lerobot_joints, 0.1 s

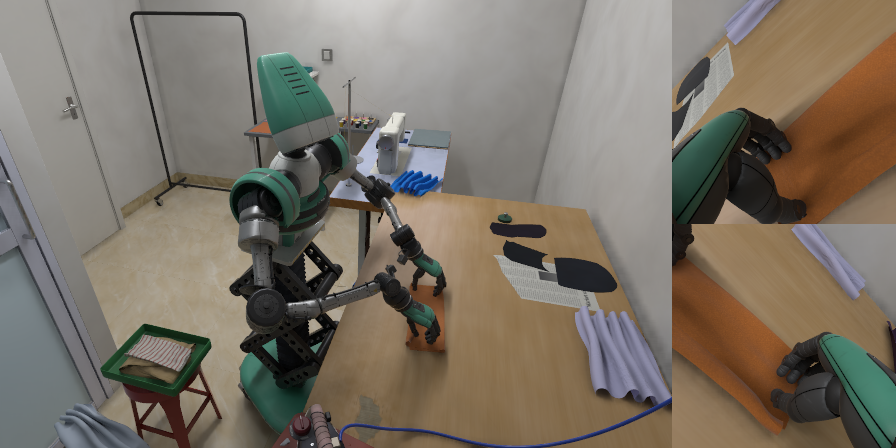R joints 37 51 -50 110 38 -59 32, 497 -165 831, 0 0 -100, 94 33 0, 16, tips 16 41 124, 21 73 125, 4 72 125, -13 73 122, -28 75 110. L joints 45 32 -66 107 15 -82 70, 481 59 815, -1 0 -100, -100 -8 1, 53, tips 11 -4 124, 21 -73 125, 4 -72 125, -12 -73 122, -28 -75 109. Torso joints 275. Base. Camera 613 -1075 1731, -33 80 -51, 93 38 -1
{"right_j1.pos": 37.2, "right_j2.pos": 51.2, "right_j3.pos": -50.2, "right_j4.pos": 110.3, "right_j5.pos": 37.8, "right_j6.pos": -58.9, "right_j7.pos": 32.0, "right_grip.pos": 17, "right_thumb_x.pos": 16.3, "right_thumb_y.pos": 41.4, "right_thumb_z.pos": 123.8, "right_index_x.pos": 20.8, "right_index_y.pos": 72.6, "right_index_z.pos": 125.2, "right_middle_x.pos": 3.7, "right_middle_y.pos": 72.2, "right_middle_z.pos": 125.0, "right_ring_x.pos": -12.7, "right_ring_y.pos": 73.3, "right_ring_z.pos": 122.0, "right_little_x.pos": -27.6, "right_little_y.pos": 74.8, "right_little_z.pos": 109.6, "left_j1.pos": 45.1, "left_j2.pos": 31.9, "left_j3.pos": -65.9, "left_j4.pos": 107.3, "left_j5.pos": 14.6, "left_j6.pos": -81.6, "left_j7.pos": 70.0, "left_grip.pos": 56, "left_thumb_x.pos": 11.0, "left_thumb_y.pos": -4.0, "left_thumb_z.pos": 124.2, "left_index_x.pos": 21.0, "left_index_y.pos": -72.6, "left_index_z.pos": 125.3, "left_middle_x.pos": 3.8, "left_middle_y.pos": -72.3, "left_middle_z.pos": 125.2, "left_ring_x.pos": -12.3, "left_ring_y.pos": -73.1, "left_ring_z.pos": 121.8, "left_little_x.pos": -27.6, "left_little_y.pos": -74.8, "left_little_z.pos": 109.0, "t1.pos": 274.8, "forward.pos": 0.0, "left.pos": 0.0, "turn_left.pos": 0.0}

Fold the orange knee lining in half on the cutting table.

{"right_j1.pos": 36.9, "right_j2.pos": 49.9, "right_j3.pos": -50.7, "right_j4.pos": 108.2, "right_j5.pos": 36.6, "right_j6.pos": -58.2, "right_j7.pos": 32.1, "right_grip.pos": 16, "right_thumb_x.pos": 16.2, "right_thumb_y.pos": 41.5, "right_thumb_z.pos": 123.7, "right_index_x.pos": 20.8, "right_index_y.pos": 72.7, "right_index_z.pos": 125.1, "right_middle_x.pos": 3.7, "right_middle_y.pos": 72.3, "right_middle_z.pos": 125.0, "right_ring_x.pos": -12.7, "right_ring_y.pos": 73.4, "right_ring_z.pos": 122.0, "right_little_x.pos": -27.6, "right_little_y.pos": 75.0, "right_little_z.pos": 109.6, "left_j1.pos": 45.0, "left_j2.pos": 31.9, "left_j3.pos": -65.9, "left_j4.pos": 107.1, "left_j5.pos": 14.8, "left_j6.pos": -81.5, "left_j7.pos": 70.0, "left_grip.pos": 56, "left_thumb_x.pos": 10.9, "left_thumb_y.pos": -4.4, "left_thumb_z.pos": 124.0, "left_index_x.pos": 21.0, "left_index_y.pos": -72.8, "left_index_z.pos": 125.4, "left_middle_x.pos": 3.8, "left_middle_y.pos": -72.6, "left_middle_z.pos": 125.5, "left_ring_x.pos": -12.3, "left_ring_y.pos": -72.7, "left_ring_z.pos": 121.7, "left_little_x.pos": -27.5, "left_little_y.pos": -75.0, "left_little_z.pos": 109.0, "t1.pos": 274.7, "forward.pos": 0.0, "left.pos": 0.0, "turn_left.pos": 0.0}
